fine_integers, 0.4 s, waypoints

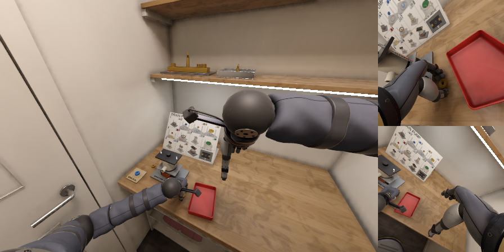R 440 35 382, 0 0 -100, 100 0 0, 96, tips 15 -12 123, 21 106 124, 4 106 125, -13 107 122, -28 104 102. L 506 221 16, 0 0 -100, -98 -18 0, 32, tips 15 -24 125, 24 -70 125, 6 -70 126, -10 -41 61, -22 -39 56. Base. Camera 135 34 653, 81 33 -48, 38 -93 0
43972,3481,38248,-22212,-22211,3,9600,1494,-1205,12306,2112,10566,12424,394,10633,12532,-1255,10669,12162,-2815,10436,10223,50609,22104,1614,-24124,20096,0,3177,1522,-2351,12460,2392,-7033,12542,596,-7022,12565,-984,-4150,6065,-2170,-3921,5639,0,0,0

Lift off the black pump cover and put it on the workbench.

43976,3482,38246,-22219,-22218,-10,9600,1492,-1200,12307,2112,10562,12425,393,10631,12533,-1256,10666,12164,-2816,10434,10224,50625,22117,3298,-24124,20095,0,3208,1530,-2362,12462,2389,-7063,12539,592,-7005,12556,-984,-3950,6465,-2089,-3916,5911,5,0,-6
